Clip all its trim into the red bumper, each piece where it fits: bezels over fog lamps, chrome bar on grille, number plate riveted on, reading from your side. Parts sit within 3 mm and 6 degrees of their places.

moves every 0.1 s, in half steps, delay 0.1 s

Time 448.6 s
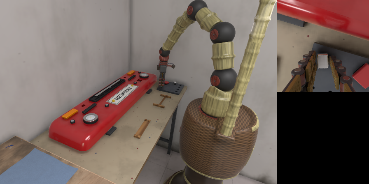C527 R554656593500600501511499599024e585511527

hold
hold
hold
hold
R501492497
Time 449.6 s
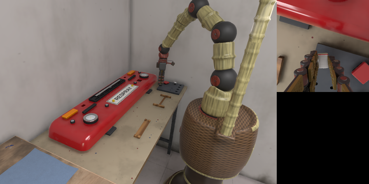C527 R550646589500600501510499600021e585504519

R438426445498478501500
R431442438497476499500
R422460432497476499500
R417474428498476501500
R416482426499476503500
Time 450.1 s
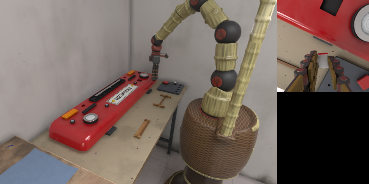C527 R534632575501600501492499600021e582498508

R418486425498476501500
R417488424498474501500
R415490425498474501500
R418492425498476501500
R416492426498476501500
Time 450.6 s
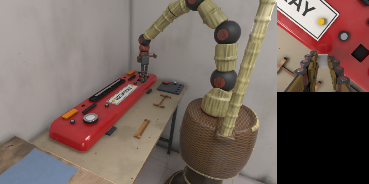C527 R509628554501600501468500595021e572497498

R416490426499476503500
R416492426499476503500
R416492426498476501500
R416494426498476501500
R416494426499476503500
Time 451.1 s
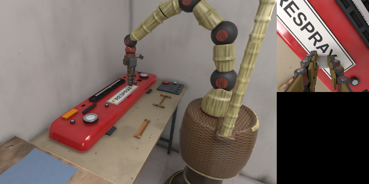C527 R489627537501600501450500587021e564499492

R419496427499476503500
R419494427498476501500
R417492428498476501500
R418494430498476501500
R418494430499476503500
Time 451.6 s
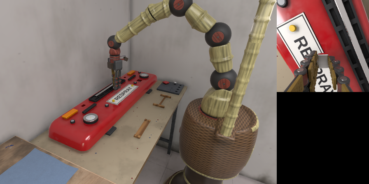C527 R464626515500600501430500572021e549505484

R418492430499476503500
R419494427498476501500
R417496428498476501500
R418504430499476503500
R419508431499476503500
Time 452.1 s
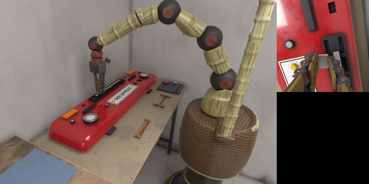C527 R443625497501600501418500557021e537512478

R427516436498478501500
R437520443499484503500
R457526462499492503500
R478524479
R495514493
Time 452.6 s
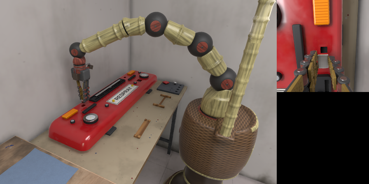C527 R425631481500600501409500542021e524526471

R503502501
hold
hold
hold
hold
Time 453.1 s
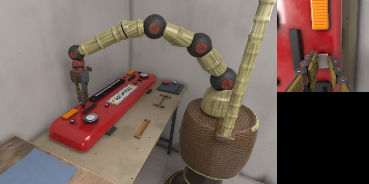C527 R424633480500600500409499542021e523527471

R504496502
hold
hold
R504496502
hold
hold
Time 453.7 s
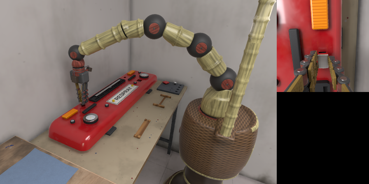C527 R424633481500600500409499542021e523527471

R503498501
R503500501
R503504501
R504506502
R504508502
R503508501
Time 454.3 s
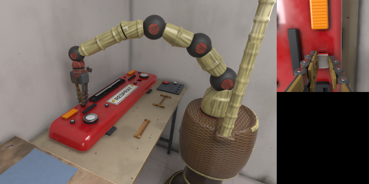C527 R424635481500600500409499542021e523528471

R503508501
R503508501499498503500
R501510502
R501506502
R501510502
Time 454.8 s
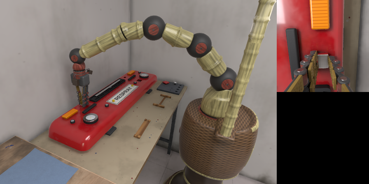C527 R424638481499600500409499542021e522529471

R501516502
R501520502
R501526502
R501530502
R501534502
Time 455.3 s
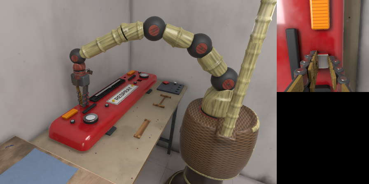C527 R424638481499600500409499542021e522530471

R501538502
R500498500500500500500
R501498502
hold
hold
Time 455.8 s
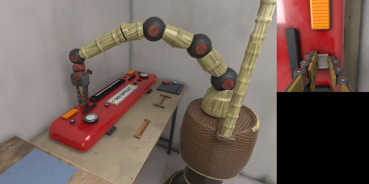C527 R424638481500600500409499542021e522530471

hold
hold
R501494502
R501490502
hold
hold
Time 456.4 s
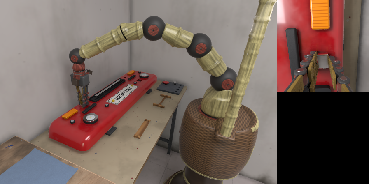C527 R424638481500600500409499542021e522529471

R506494501
hold
R504494499500500500500
hold
R506494501500500500523
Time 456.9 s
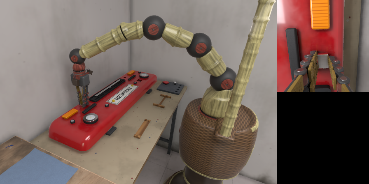C527 R424638481499600501409499542021e523528471

hold
hold
hold
R503496501
hold
hold
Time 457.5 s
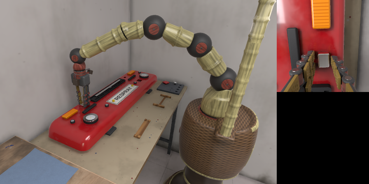C527 R425637481499600501409499542037e523528471

hold
R504486502
R506466505
R517452515
R544454536
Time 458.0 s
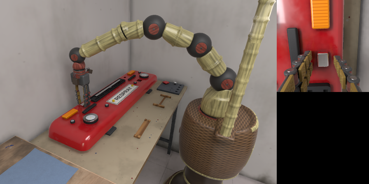C527 R424635481499600501409499542045e523527471

R569466555500504500500
R581478566500510500500
R586488570500516500500
R586494570499518498500
R588498568499520498500
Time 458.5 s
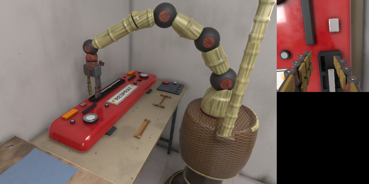C527 R441628495498600501412498548045e536514477

R588498568499520498500
R589498570502518499500
R589498570502518499500
R588500568501518497500
R588500568501520497500
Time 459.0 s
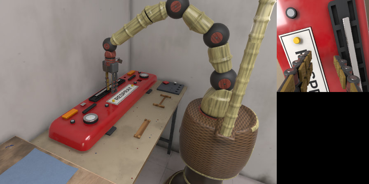C527 R466629515499600500423499564045e553503486

R587502571502520499500
R587500571502518499500
R588500568499518498500
R588500568499518498500
R589502570502518499500
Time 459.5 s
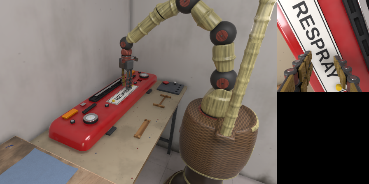C527 R487629532499600500434499575045e563499491

R587502571502520499500
R586502570502520499500
R586502570502518499500
R588504568502518499500
R588504568501518497500
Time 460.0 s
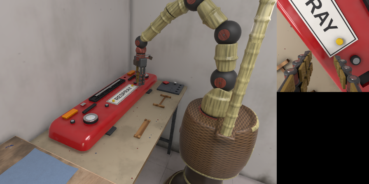C527 R512631552499600500449499586045e575496499

R585504568501518497500
R585506568502518499500
R587508567502520499500
R588508568502520499500
R585510568502518499500
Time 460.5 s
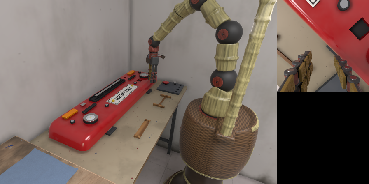C527 R534633571499600500465500594045e584497507

R585512568501518497500
R585514568501520497500
R585516568502520499500
R584518566502518499500
R584518566503518498500
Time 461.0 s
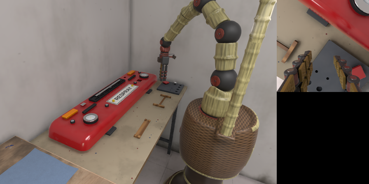C527 R555637588499600499481501598045e589500516

R584518566503518498500
R584518566502518499500
R581518566502518499500
R575520560502514499500
R561522548502508499500
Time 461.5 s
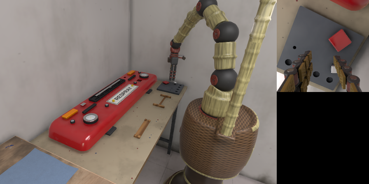C527 R579644607499600499499501600045e599508530

R540526531
R520524515
R506512505
hold
hold
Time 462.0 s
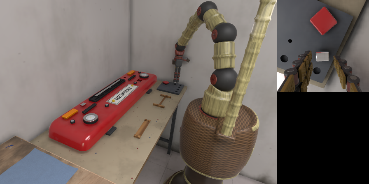C527 R587650614500600500501500600045e601512535

hold
hold
R501496497
R499496496
R498496494
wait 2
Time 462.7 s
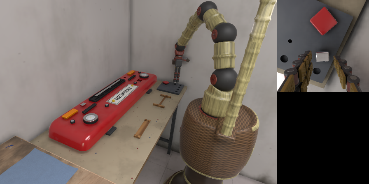C527 R586649613500600500501500600045e601512535

hold
R501504497
R501512497
R501518497
R502518499
R502516496
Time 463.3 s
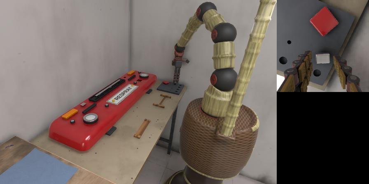C527 R586653613500600500501500600045e601514537

R502512496502500499500
hold
hold
R501496497
hold
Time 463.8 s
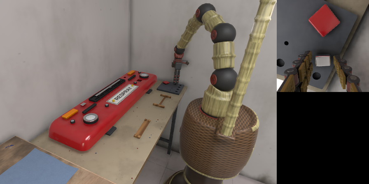C527 R586655613500600500501500600045e600515537

R501498497500500500460
R501496497500500500460
R501496497500500500460
hold
hold
R502496499500500500462
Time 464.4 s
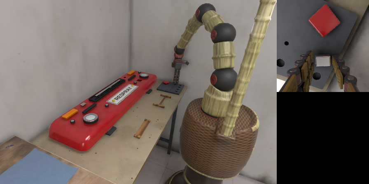C527 R586655613500600500501500600031e600515537

hold
hold
hold
hold
R499494496
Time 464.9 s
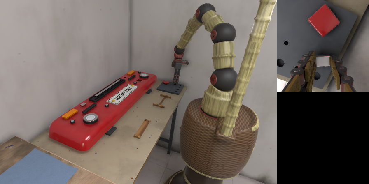C527 R586655613501600500501500600030e600515537

R495478496
R485460496
R458448492500504500500
R432448486500508500500
R413448482500510500500
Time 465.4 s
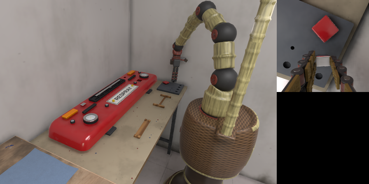C527 R578646612501600500503500600029e597510533

R407450484500512500500
R407448484499512503500
R406448482499512503500
R406448482501512502500
R404454480500512500500
